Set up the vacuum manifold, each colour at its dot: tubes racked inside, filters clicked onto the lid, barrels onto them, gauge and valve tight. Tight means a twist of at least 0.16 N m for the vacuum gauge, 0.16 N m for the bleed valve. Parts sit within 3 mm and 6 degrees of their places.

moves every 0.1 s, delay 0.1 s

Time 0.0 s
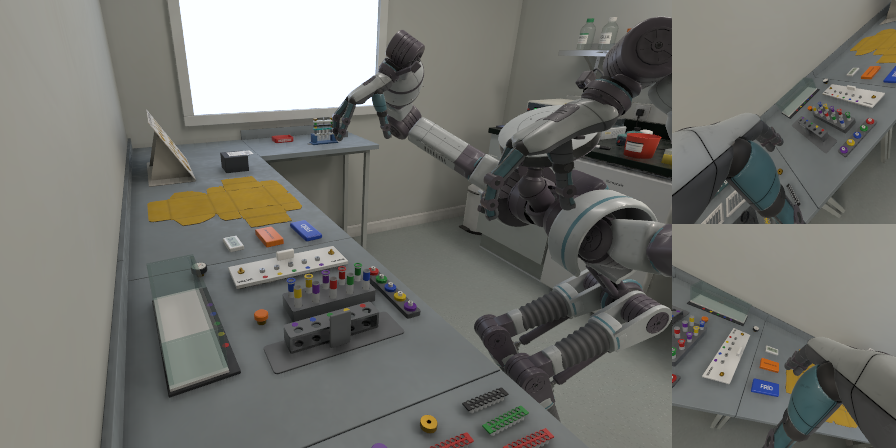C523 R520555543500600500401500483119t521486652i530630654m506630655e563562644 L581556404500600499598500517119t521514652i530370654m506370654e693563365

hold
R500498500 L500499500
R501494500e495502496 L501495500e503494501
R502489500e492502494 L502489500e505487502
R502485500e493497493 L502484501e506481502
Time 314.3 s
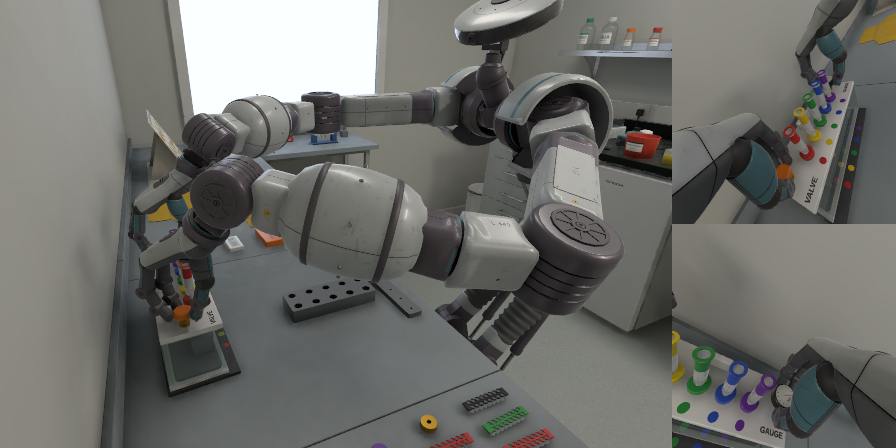C523 R408597444499600498403499476032t521531653i534584655m509583654e489542553 L439597386499600499596501473021t522462653i534421654m509420654e575562368

R500501499501521501500 L499500500501522501500
hold
R501501501501501500500t504513497 L499500501
Lt499492498i500503499m500503499
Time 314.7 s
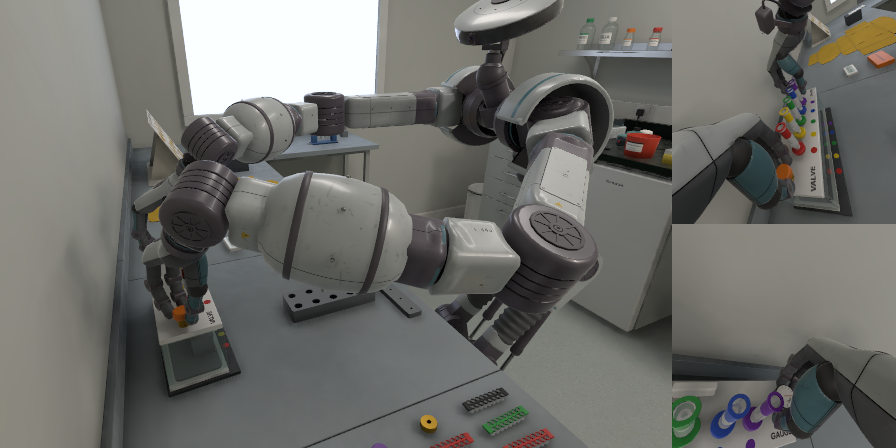C523 R408597443498600499400498508032t520531653i534583655m509583654e492542543 L439597386498600501582502443021t522462653i534421654m509420654e569564371

Li499504499
Rt502509499i499494499m500496499 Lt499493498i499503499
R500501500t500503500i500498500m500499500 Lt500498500i500501500m500501500
Rt500499500i500501500m500501500 Lt500501500i500499500m500499500
hold
Rt500499500i500501500m500501500 Li500499500m500499500
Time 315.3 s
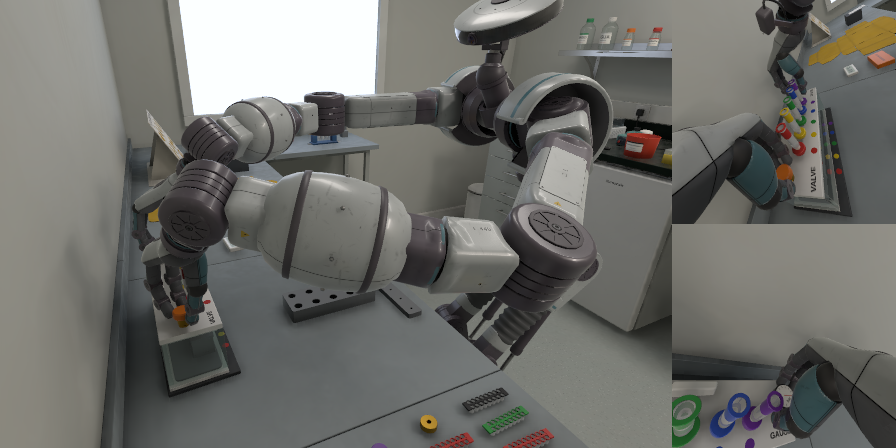C523 R408597444498600500400498508035t521530653i534585655m509584654e492542543 L439597386498600501582502443024t522464653i534420654m509419654e569564371

Rt500499500i500501500m500501500 Lt500501500i500499500m500499500
Rt500497500i500503500m500504500 Lt500503500i500497500m500497500
Rt500495500i500504500m500504500
Rt500497500i500504500m500504500
Rt500499500m500503500 Lt500502500i500498500
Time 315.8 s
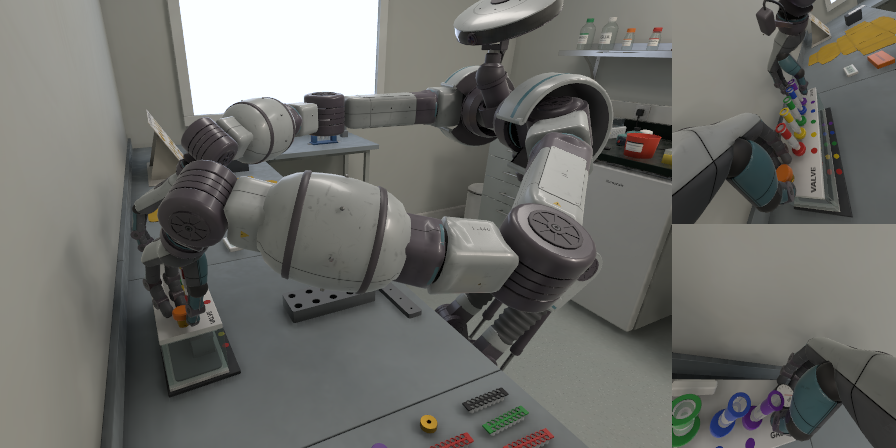C523 R408597444498600500400498508042t521526653i534589655m509588654e492542543 L439597386498600501582502443030t521467653i534417654m509416654e569564371

R500500500500496500500 L500500500500497500500t500502500
R500500500500482500500 L500500500500482499500i500498500
R500500501500468500500e490503531 L501500501500468499500m500499500
R499499503499462499500e491501535 L501499502499462500500e519503491
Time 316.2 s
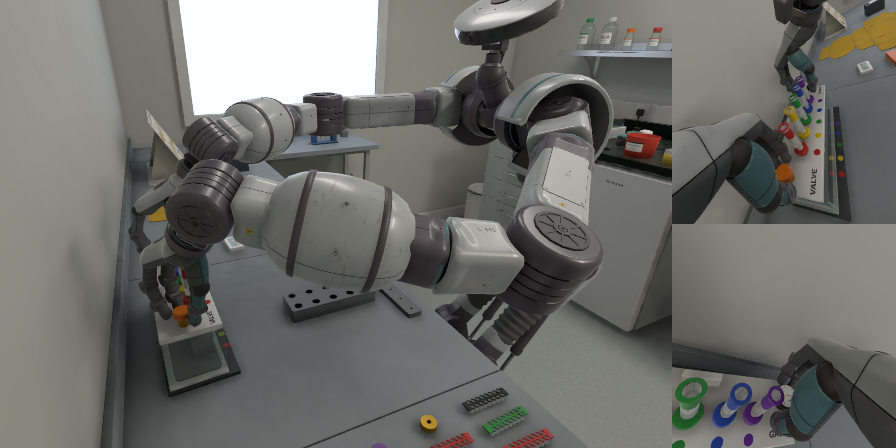C523 R408598443498600501400498491044t521526653i534591655m509590654e491542546 L439597386499600501591501458033t521468653i534415654m509415654e571564370

R499498502499460499500 L501499503499460501500e512511497
R499499501499460499500e496501523 L500500502500460501500
R499500500499462500500e497496515 L499501501500461500500
R498499501498465500500e498500507 L499501500499464500500
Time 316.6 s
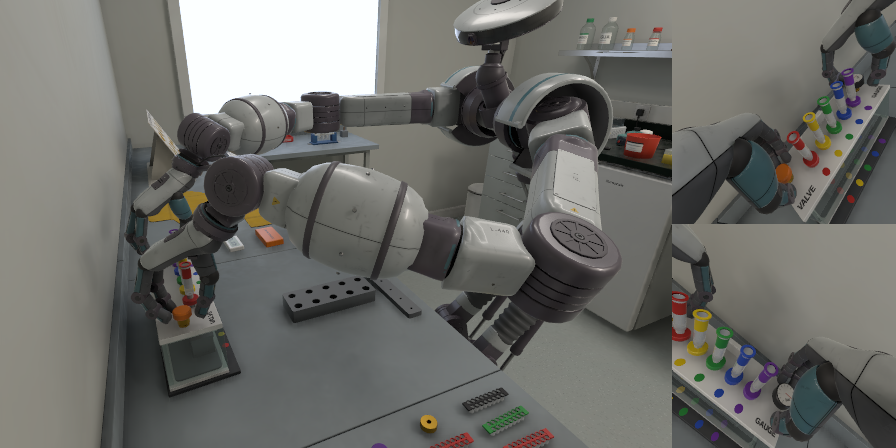C523 R408597444499600501421499439044t521526653i534591655m509590654e488543557 L439597387499600500599501514033t521469653i534415654m509415654e576566368

R499498500498466499500 L499499501499466500500
R499499501499468499500 L500500501499468500500
R499500500499471499500 L500501501499470500500
R499500499500473499500 L500501500499473499500
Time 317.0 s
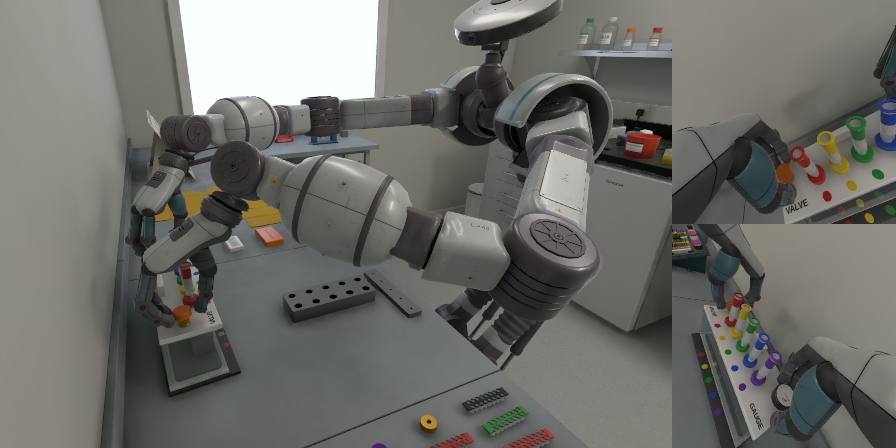C523 R408597444499600499458499409044t521526653i534591655m509590654e489546557 L439597387499600500581501559033t521469653i534415654m509415654e571567371

R499500500500474500500 L499500500499474499500
R500500499500475500500 L499500501499475499500
R500500500500483500500 L500500501499482499500
R501499499500492500500
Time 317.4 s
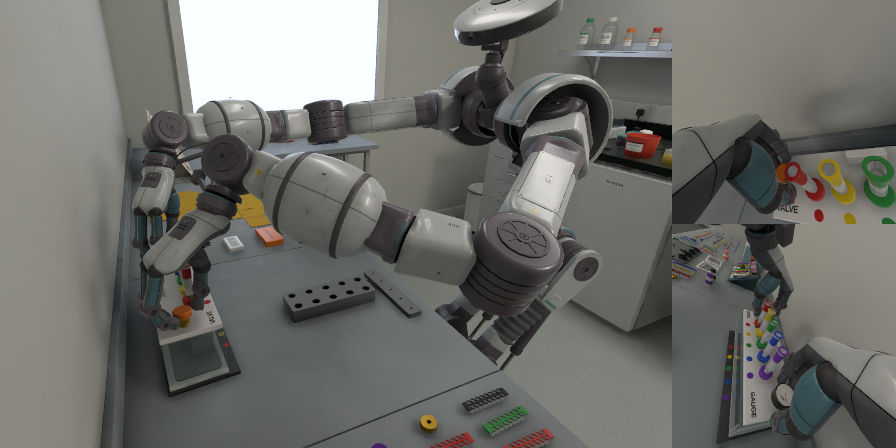C523 R408597444500600498494498400044t521526653i534591655m509590654e492547542 L439597387499600499554501584033t521469653i534415654m509415654e563569376

L501500500499498500500
hold
hold
hold
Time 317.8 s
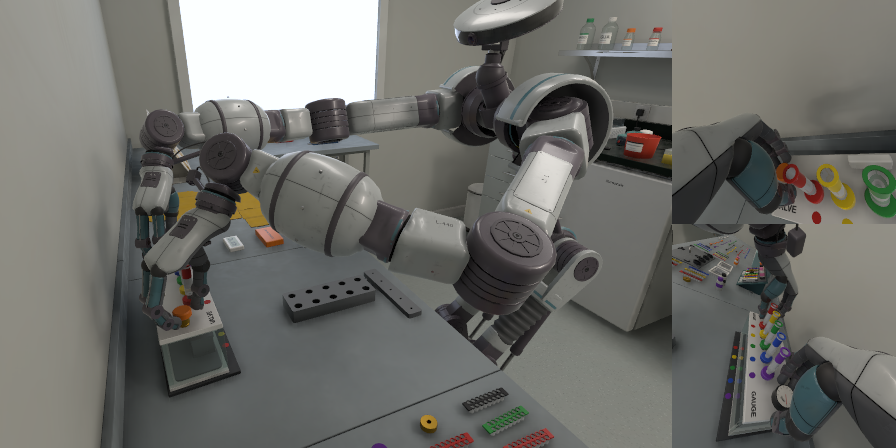C523 R408597444500600498497498400044t521526653i534591655m509590654e494546537 L439597387499600498551502586033t521469653i534415654m509415654e561569377

hold
hold
L500500499
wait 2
Rt500501500i499498499m500499500 Li500499500
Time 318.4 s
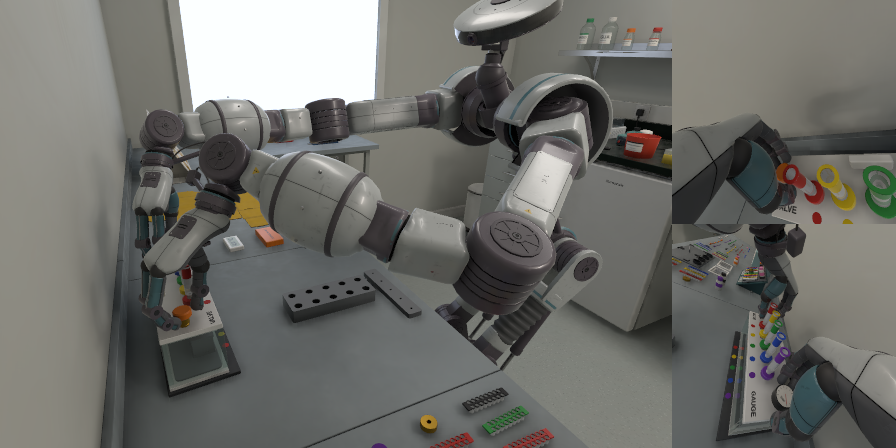C523 R408597444500600498497498400044t521526653i534591655m509590654e494546537 L439597387499600498551502586033t521469653i534415654m509415654e561569377

Rt500504500i499494499m500496500 Lt500497500i500503500m500504500
Rt500505500i500494500m500495500 Lt500496500
Rm500495500 Lm500504500
Rt500503500i500501500m500495500 Lt500497500i500504500m500504500
Rt500499500i500499500m500499500 Lt500497500m500504500
Rt501504499i499496499m500498499 Li500504500m500499500
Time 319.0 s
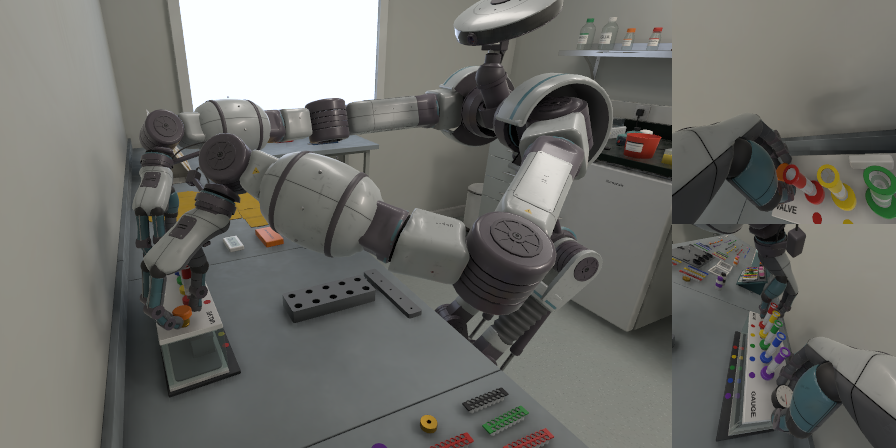C523 R408597444500600498497498400035t521530653i534586655m509585655e494546537 L439597386499600498551502586025t521464653i534419654m509419654e561569377

Rt501509498i499493499m500496498 Lt500499500i500499500m500501500
Ri499495499 Lt500495499i499502500m500503499
Ri500495499 Lt501491498i499504499m500505499
Rm500496499 Lt501492498
R499500501501508500500t501508499e493499519 L500500500500507500500t501491498i500505499m499506499e506496495
R500500501501518500500t501509499i499494499 L501500500500517500500m499506498
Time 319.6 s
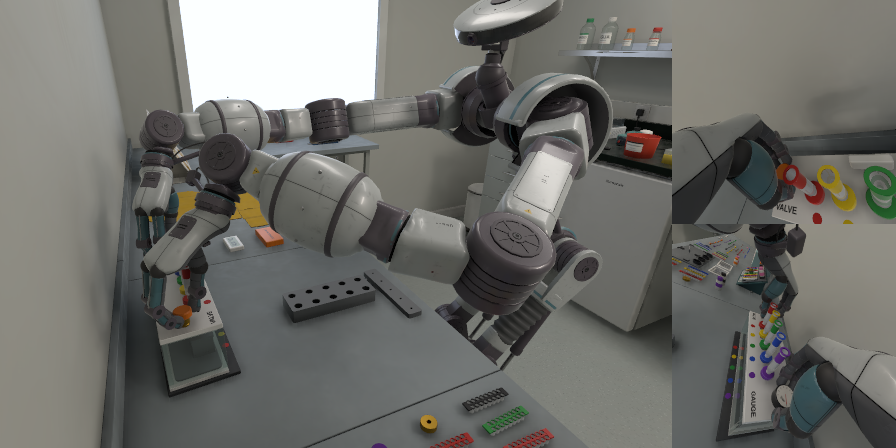C523 R408597444500600498496498400033t521531653i534584655m509584654e494546537 L439597387499600498552502586022t521463653i533420654m509420655e561569377

R501500501500523500500t501510498m499495499 L501500500501524500500t500490498i499505499
R501501501499525500500t501511498i499493499 L501500500501526500500t499489497i499506498m500505498
R501501500499527500500t501512497i499492498m499493498e493490532 L501500499501527500500t499487496i499507498m500506497
R501501500500529500500 L500501499500530500500e521491487
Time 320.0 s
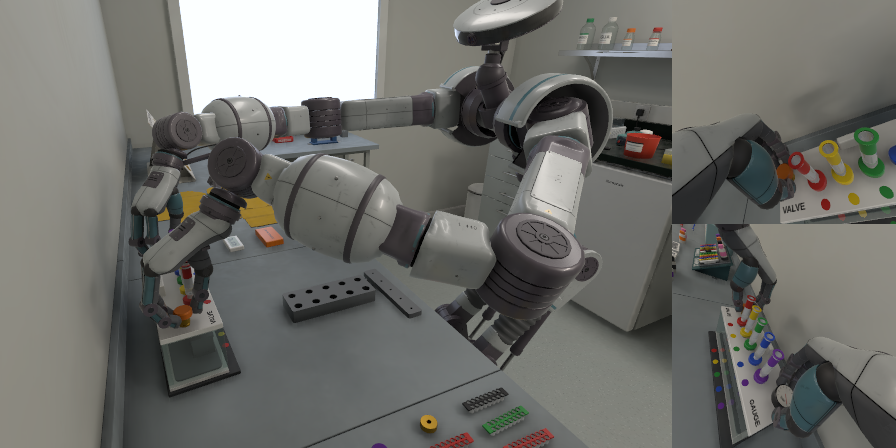C523 R408597444500600499463499407032t521532653i534584655m509584654e490546552 L439597387499600499577501563021t522462653i534421654m508421654e568568373

R500502501500531500500 L500500499501532501500m500506498
R501502501500533501500m500494498e498492509 L501500499501533501500i499506498e517493490
R500502500500536501500e500505500 L500500498501536500500
R500502500500538500500e502513491 L500500498501538500500
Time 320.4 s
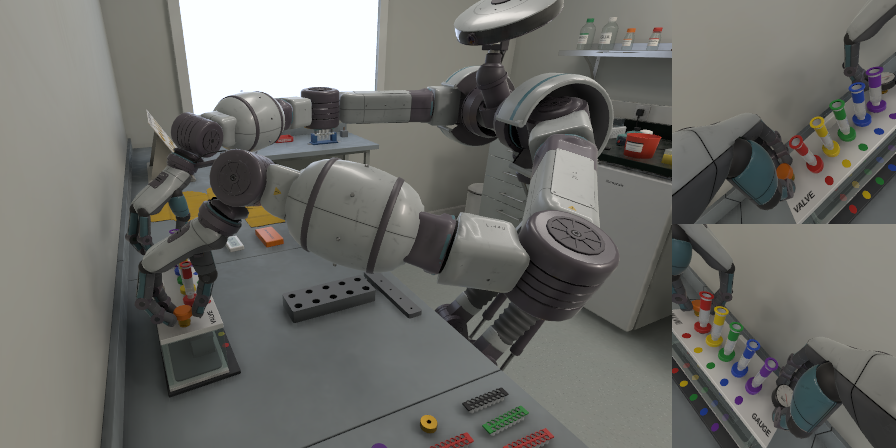C523 R408597444499600499426499433032t521532653i534584655m509584654e488540559 L439597386499600499598501522021t522462653i534421654m509421654e575565368

R500502500501540500500 L499501498501540500500
R500502499501540501500 L499501498501540501500
R500502499501540501500 L499500498501540500500
R500501500501534500500 L499500498501534500500
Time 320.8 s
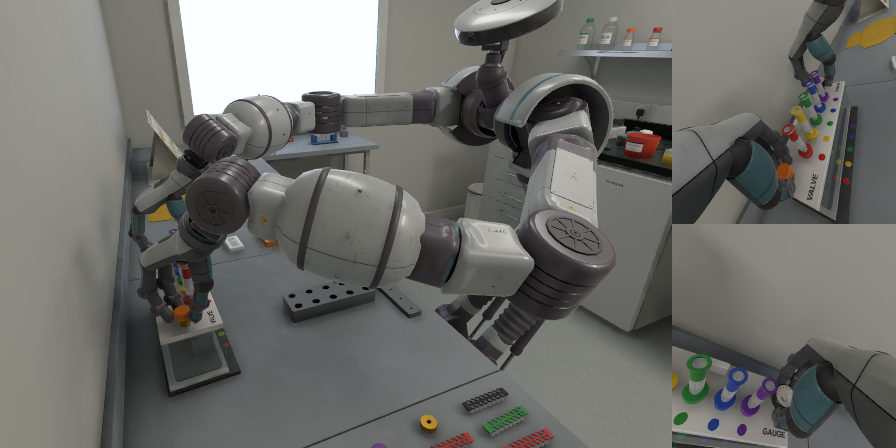C523 R408597444499600499401499484032t521532652i534584654m509584654e489542552 L439597386498600500594501465021t522462653i534421654m509421654e574565369

R500501500502520500500 L498500499501520500500
R500501500
L500500500
hold
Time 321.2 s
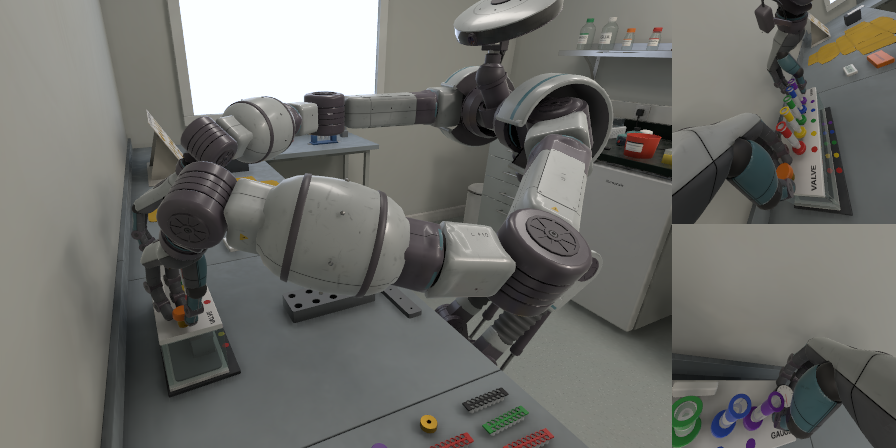C523 R408597443499600500400499508032t521532652i534584654m509583654e492541543 L439597386498600501582502443021t522462653i534421654m509421654e569566372

Rt501508499i499496499m500497499 Lt499493498i499504499m500504498
Rt500501500i500499500m500499500 Lt500499500i500501500m500501500
Rt500499500i500501500m500501500 Lt500501500i500499500m500499500
hold
Rt500499500i500501500m500501500 Lt500501500i500499500m500499500
Ri500501500m500501500 Li500499500m500499500
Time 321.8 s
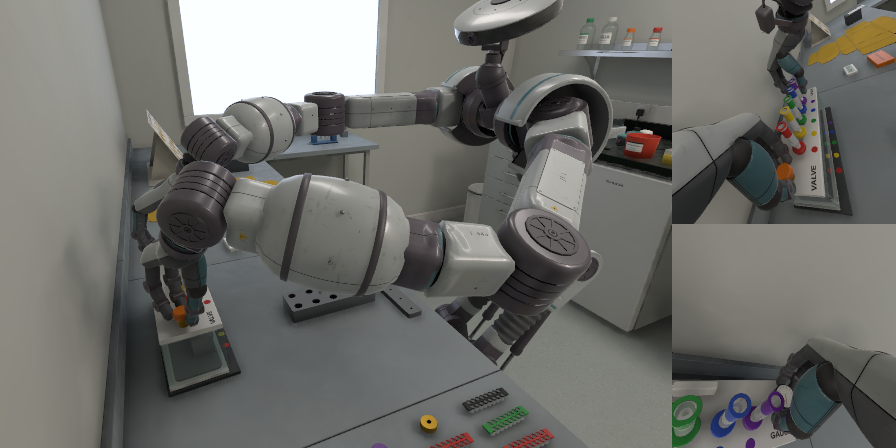C523 R408597444499600501400499508035t521530653i535585655m509585654e492541542 L439597386499600501582502443024t522464653i534419654m509420655e568566372

Rt500497500i500504500m500504500 Lt500504500i500496500m500496500
Rt500496500i500504500 Li500496500m500496500
Rt500497500 Lm500496500
Rm500502500 Lt499502500i499500500
R500500500500494500500t501500500i499501500 L500500500500494500500
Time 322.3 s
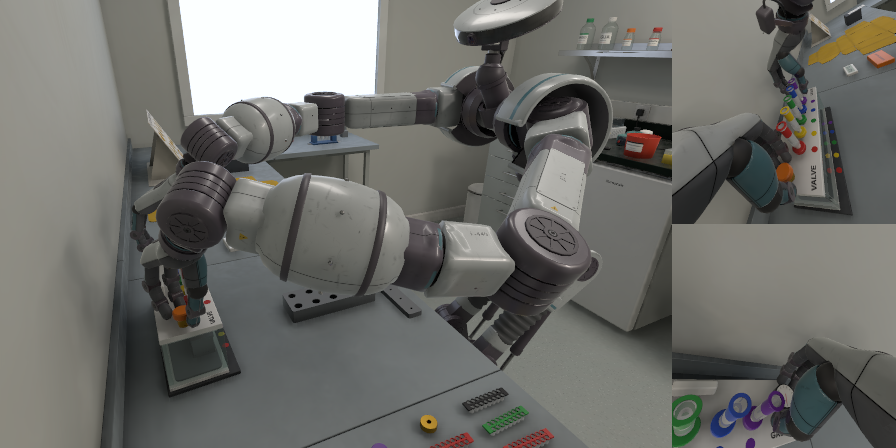C523 R408597444499600501400499508042t521526653i535589655m509588654e492541542 L439597386499600501582502443032t522467653i534415654m509415655e568566372

R500500500500479500500 L500500500500479500500
R500500501499466500500e490504536 L501500501500466500500t500501500i500499500
R500499503499461500500e491500537 L501499503500461500500i500499500
R499498502499460499500 L501498503500460500500
